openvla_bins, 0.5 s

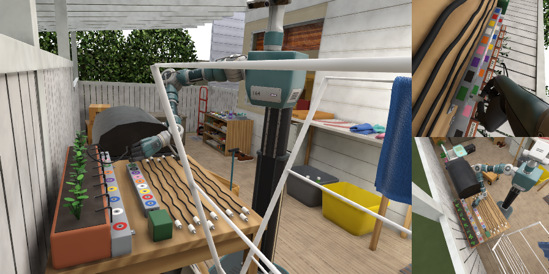R -315 90 1035, -93 35 11, -3 22 -97, 0, tips 16 38 105, 18 60 107, 7 45 62, -10 43 56, -22 42 51. Base. Camera 421, 6 -97 -25

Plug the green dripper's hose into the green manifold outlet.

129 123 126 128 128 128 0 128 128 128 128 128 128 128 128 128 128 128 128 128 128 128 128 128 128
